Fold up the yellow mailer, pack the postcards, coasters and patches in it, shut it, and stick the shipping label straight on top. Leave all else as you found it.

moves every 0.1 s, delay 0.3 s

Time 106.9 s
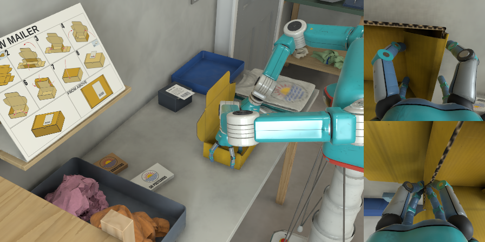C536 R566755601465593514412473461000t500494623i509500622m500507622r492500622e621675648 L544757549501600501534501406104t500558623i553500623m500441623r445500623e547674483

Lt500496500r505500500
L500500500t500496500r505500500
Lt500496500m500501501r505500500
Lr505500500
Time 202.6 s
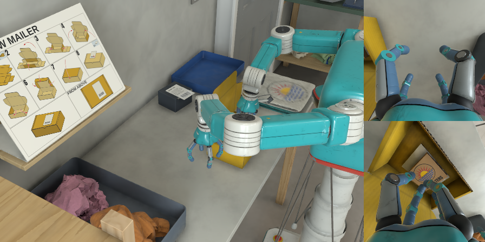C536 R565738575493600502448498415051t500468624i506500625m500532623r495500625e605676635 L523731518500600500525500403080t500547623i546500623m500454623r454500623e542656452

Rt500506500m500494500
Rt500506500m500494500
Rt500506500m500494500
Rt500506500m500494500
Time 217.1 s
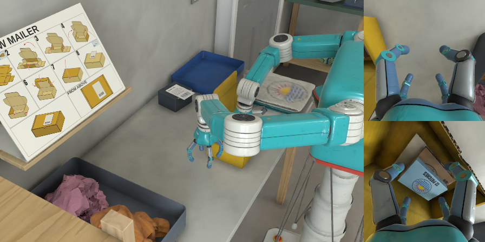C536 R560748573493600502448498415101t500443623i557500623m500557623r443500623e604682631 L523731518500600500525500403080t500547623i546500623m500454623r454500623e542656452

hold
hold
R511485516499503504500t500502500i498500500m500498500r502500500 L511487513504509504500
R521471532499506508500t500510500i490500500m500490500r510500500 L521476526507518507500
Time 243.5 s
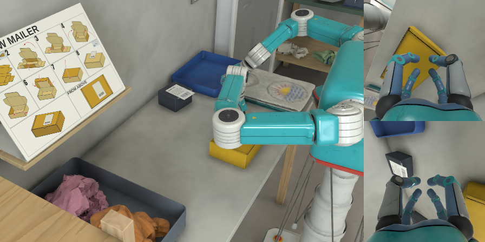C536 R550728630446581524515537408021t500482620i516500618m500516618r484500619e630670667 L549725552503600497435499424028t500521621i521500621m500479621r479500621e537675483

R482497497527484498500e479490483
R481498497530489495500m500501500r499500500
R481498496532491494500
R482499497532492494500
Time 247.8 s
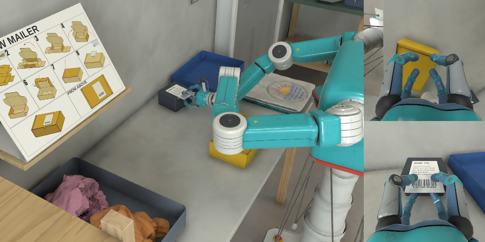C536 R510747639426526562560568542040t500473623i526500623m500527623r473500623e603688624 L542722547501600500418501443036t500524623i524500623m500475623r476500623e537673475

Rt500506500i494500500m500494500r506500500
Rt500506500i495500500m500494500r506500500
Rt500506500i494500500m500494500r506500500
Rt500506500i494500500m500494500r506500500
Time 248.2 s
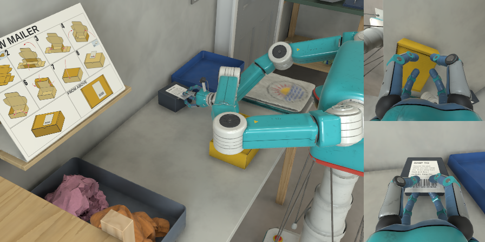C536 R510747639426526562560568542028t500480624i522500623m500521623r479500624e603688624 L542722547501600500418501443036t500524623i524500623m500475623r476500623e537673475

Rt500506500i494500500m500494500r506500500
Rt500506499i494500499m500494499r506500499
Rt500506499i494500499m500494499r507500499
Rt500503500i494500500m500494500r506500500
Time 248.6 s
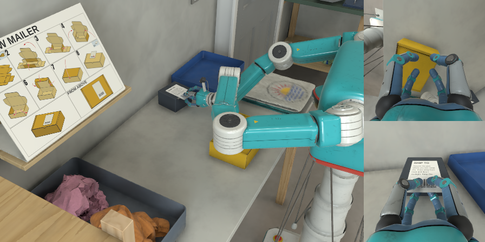C536 R510747639426526562560568542014t500487624i515500624m500515624r485500624e603688624 L542722547501600500418501443036t500524623i524500623m500475623r476500623e537673475

Rt500499500i495500500m500495500r505500500
Rt500499500i495500500m500494500r502500500
Rt500504498i496500497m500496497r505500497
Rt500508496i493500495m500493495r508500495
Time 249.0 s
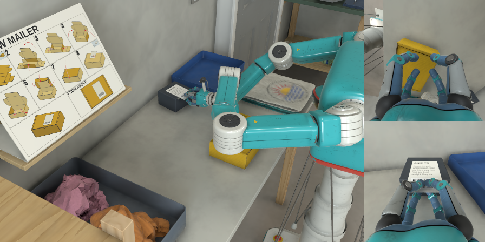C536 R510747639426526562560568542004t500491624i509500624m500509624r491500624e603688624 L542722547501600500418501443036t500524623i524500623m500475623r476500623e537673475

Rt500507497m500493495
Rt500504498i494500497m500494496r507500496
Ri495500498m500494497r506500497
Rm500495497
hold
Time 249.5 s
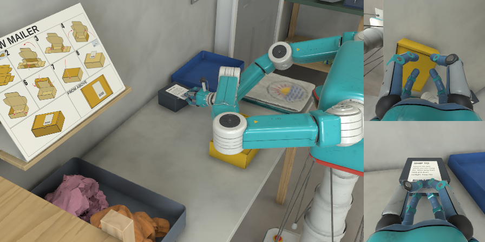C536 R510747639426526562560568542002t500493623i508500623m500508623r493500623e603688624 L542722547501600500418501443036t500524623i524500623m500475623r476500623e537673475

hold
R502493498
R503487498t500504498i494501497m500494497r506501497
R504484497t500505498i494501497m500493497r507501496
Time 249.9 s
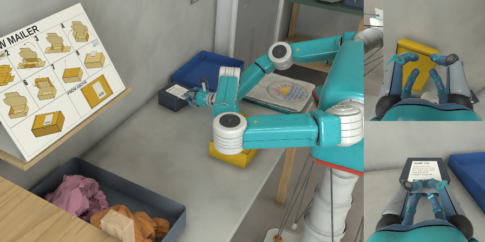C536 R510747639426526562560568542002t500492623i508500623m500508623r492500623e603688624 L542722547501600500418501443036t500524623i524500623m500475623r476500623e537673475

R505484496r508501496
R505481496t500504498i495500497m500495498r505501497e498482506
R506480496m500496498r505501497e498479506
R507479494r505501497
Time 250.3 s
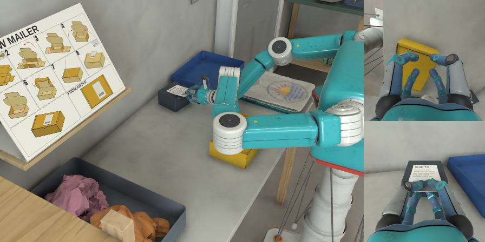C536 R511742638426526562560568542001t500493623i508500623m500508623r493500623e603684626 L542722547501600500418501443036t500524623i524500623m500475623r476500623e537673475

R508479493r506501497
R510479492r505501497
R512480490i495501497r505502497
R516480486i494501497r505502497
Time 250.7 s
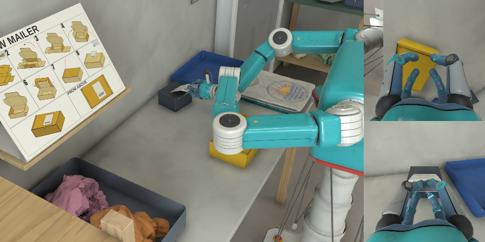C536 R513734636426526562560568542001t500493623i508500623m500508623r492500623e602676629 L542722547501600500418501443036t500524623i524500623m500475623r476500623e537673475

R518481484i494501497r505502497
R512488489i494501497r505502498
Ri494501497r505502498
Ri494501497r505502498
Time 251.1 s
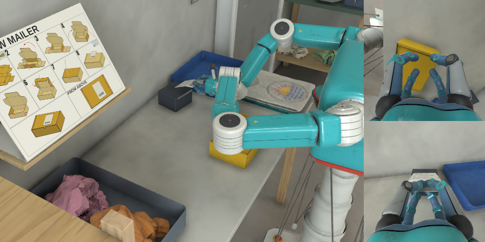C536 R519726631426526562560568542001t500493623i508500623m500508623r492500623e603667632 L542722547501600500418501443036t500524623i524500623m500475623r476500623e537673475

Ri494501497r505502497
Ri494501497r505502497
Ri494501497r505502497
Ri494501497r505502498 B496500501
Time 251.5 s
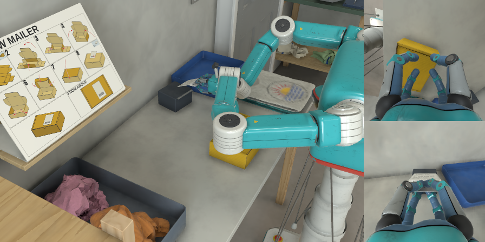C536 R521724629426526562560568542001t500493623i508500623m500508623r492500623e603665633 L542722547501600500418501443036t500524623i524500623m500475623r476500623e537673475

Ri494501497r505502498 B484500504
R503497498i494501497r505502498 B469500507
Ri494501497r505502497 B458500509
Ri494501497r505502497 L504497498 B453500512
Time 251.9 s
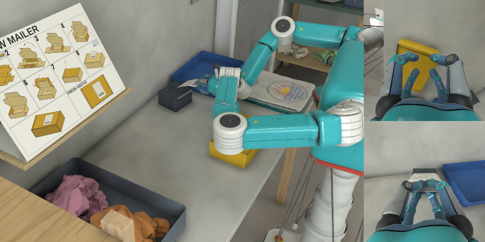C536 R522725629426526562560568542001t500493623i508500623m500508623r492500623e604665633 L543722546501600500418501443036t500524623i524500623m500475623r476500623e538673475

Ri494501497r505502497 B455500513
Ri494501497r505502498 B464500512
Ri494501497r505502498 B479501509
Ri494501497r505502498
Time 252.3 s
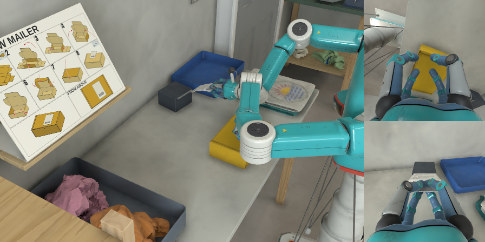C536 R538724617425526561559568544001t500493623i508500623m500508623r492500623e617665625 L561722536501600500419500441036t500524623i524500623m500475623r476500623e555673465

Ri494501497r505502497
Ri494501497r505502497
R503497499i494501497r505502497
Ri494501497r505502498
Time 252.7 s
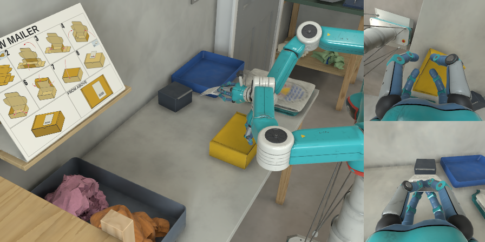C536 R543724612424526559558568545002t500493623i508500623m500508623r492500623e624665620 L567722531501600500420500440036t500524623i524500623m500475623r476500623e565673459

Ri494501497r505502498
Ri494502497r505502498
Ri494502497r505502497
Ri494502497r505502497
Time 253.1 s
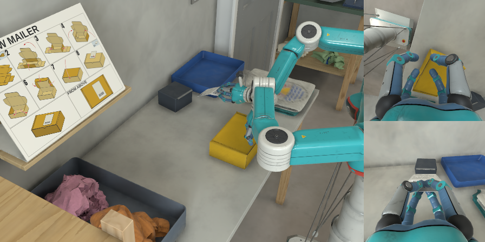C536 R543724612424526559558568545002t500493623i508500623m500508623r492500623e624665619 L567722530501600500420500440036t500524623i524500623m500475623r476500623e565673459

Ri494502497r505502497
R505499492i494502497r505502498 L491499505500501500500 B500500500
R514500478500499501500i494502497r505502498 L475499515500504500500
R520499469501498501500i494502497r505502498 L464498521500506500500
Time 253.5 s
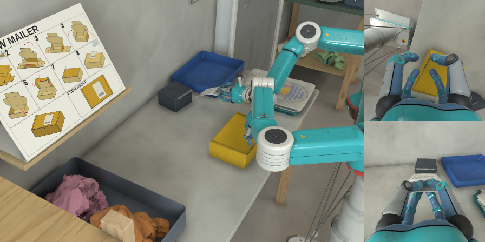C536 R543724612424526559558568545002t500493623i508500623m500508623r492500623e624665619 L567722530501600500420501440036t500524623i524500623m500475623r476500623e565673459

R521499467501497501500i494502497r505502497 L461498523500506501500
R521500467501497501500i494502497r505502497 L461499523501506501500
R522500467501498501500i494502497r505502497 L461499522501506501500
R522500466501498501500i494502497r505502498 L470498517500504501500
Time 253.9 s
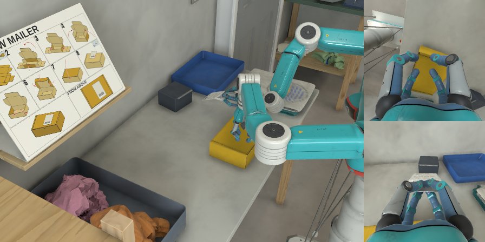C536 R549725602422525557556568547002t500493623i508500623m500508623r492500624e623665617 L555722537501600499417501445036t500524623i524500623m500475623r476500623e565673465

R521500466501498501500i494502497r505502498 L487498508500502501500
R522500466501498501500i494502497r505502498
R522500466500498501500i494502497r505502497
R521500466500498501500i494502497r505502497
